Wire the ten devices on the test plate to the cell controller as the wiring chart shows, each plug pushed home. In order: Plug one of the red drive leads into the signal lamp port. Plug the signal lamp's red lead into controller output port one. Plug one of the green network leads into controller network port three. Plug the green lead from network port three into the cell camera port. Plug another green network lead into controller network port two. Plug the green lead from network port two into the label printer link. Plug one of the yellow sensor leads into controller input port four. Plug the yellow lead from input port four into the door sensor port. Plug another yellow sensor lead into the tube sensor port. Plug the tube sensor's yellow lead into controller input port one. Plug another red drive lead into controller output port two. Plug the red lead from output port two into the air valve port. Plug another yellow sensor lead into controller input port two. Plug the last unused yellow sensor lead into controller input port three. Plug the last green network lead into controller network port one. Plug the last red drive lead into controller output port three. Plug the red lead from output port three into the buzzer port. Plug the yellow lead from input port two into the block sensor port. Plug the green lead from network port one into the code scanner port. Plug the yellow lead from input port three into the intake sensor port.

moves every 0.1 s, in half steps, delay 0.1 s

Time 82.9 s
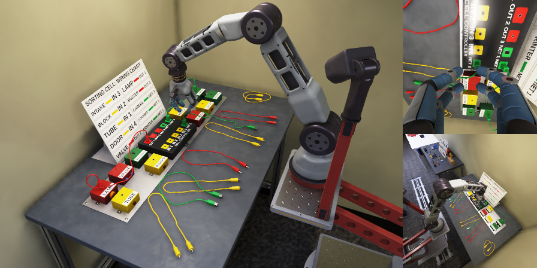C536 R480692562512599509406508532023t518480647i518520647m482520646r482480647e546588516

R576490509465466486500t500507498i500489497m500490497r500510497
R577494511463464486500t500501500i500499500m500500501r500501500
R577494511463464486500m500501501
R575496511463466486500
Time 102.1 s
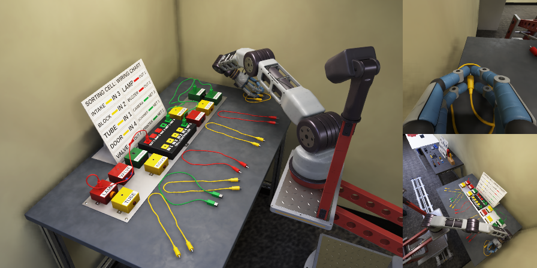C536 R573723646580554476471500404000t518492647i518508647m482515647r482487647e558652582

Rm500492498r500504499
R502502500i500501500m500492498
R502498500m500491498r500505498
R502490500m500491497
R500474500m500491497r500506498
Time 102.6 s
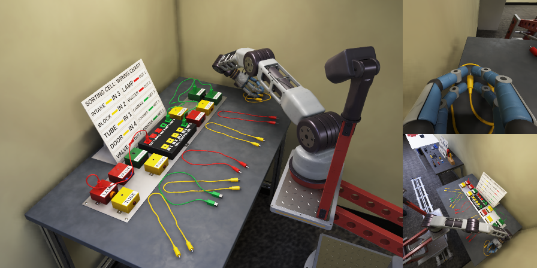C536 R573723646580554476471500404004t518490647i518510647m482513648r482487648e558652582

R500460500m500491496r500507497
R500458500m500491496r500508497
R500466500m500490496r500509497
R500480500
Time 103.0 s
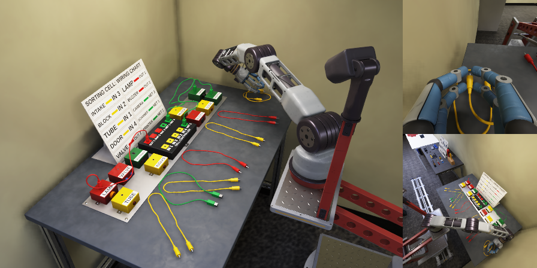C536 R573715646580555476471500404005t518490647i518510647m482512647r482486648e559647581

Rr500510496
Rm500490496r500511496
hold
Rr500512496
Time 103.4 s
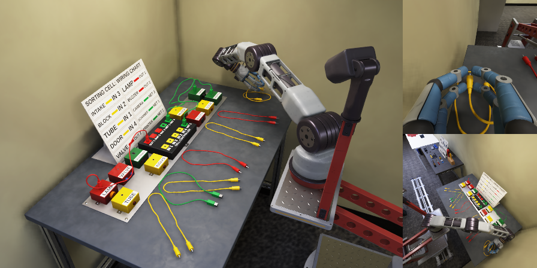C536 R573713646580554476471500404005t518490647i518510647m482512647r482486648e559646581

R498500498m500489495r500512495
R493494491502502504500r500513495
R481486481505504508500m500488495
R466470464513508515500r500514495
R449460447519510521500
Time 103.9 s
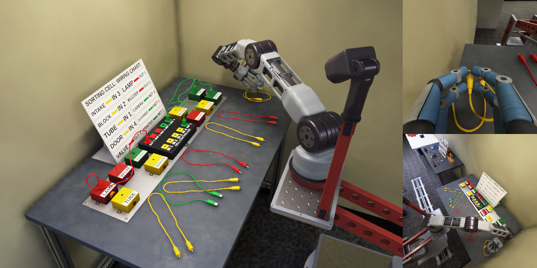C536 R570712643577558476469502405005t518490647i518510647m482512647r482487647e559642580

R436448434522512528500m500487494r500514494
R429444427524516532500r500515494
R427442423524516532500
R425444423524516532500m500486494
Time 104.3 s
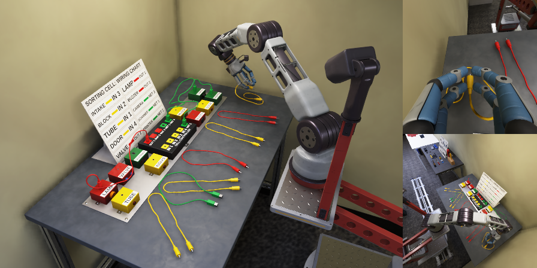C536 R555701628561577481459511410005t518490647i518510647m482512647r482487647e558618567

R425444423524516532500r500516493
R425448423524516532500m500485494
R423460421524516532500
R421470421524516532500r500517493
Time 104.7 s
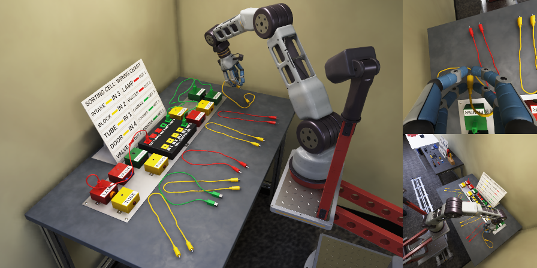C536 R538690612541591491446516418005t518490647i518510647m482513647r482488647e561597548

R419484419524514532500m500484493
R415496414524514532500
R414502412524514534500m500483493r500517492
R413504414524516534500r500518492
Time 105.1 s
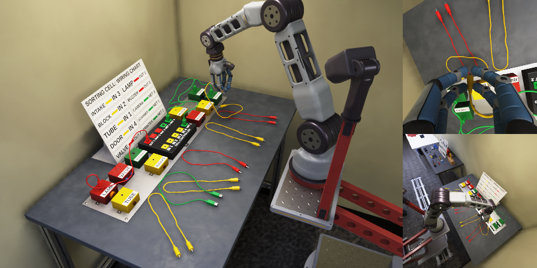C536 R519688594518598506433517428005t518490647i518510647m482513647r482488647e564584530

R411504414526516532500m500482493
R409506414526514532500m500482492
R409506414524514532500m500481492
R411506414524514532500r500519492
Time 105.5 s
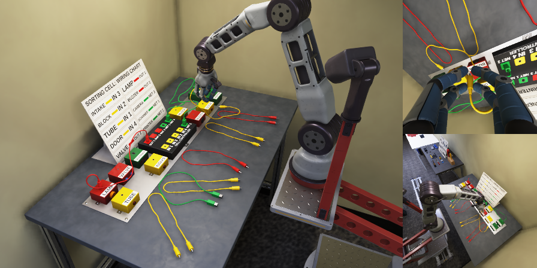C536 R499689575497597525422513439005t518490647i518510647m482513647r482488647e566578515

R413508416524514532500
R417510422522512530500m500480491r500519491
R430522435518510525500r500520491
R445536448515510521500
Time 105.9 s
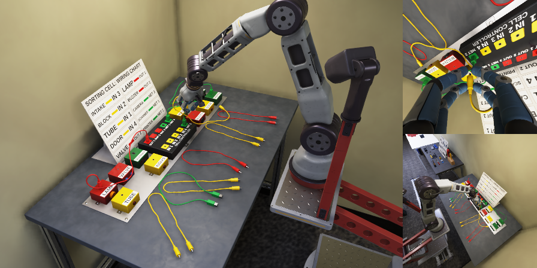C536 R480691559480588543414505449005t518490647i518510647m482513647r482488647e562577505

R466546468509506513500m500479491
R485550485504502506500
R494540496m500479490r500521490
R498528500m500478490
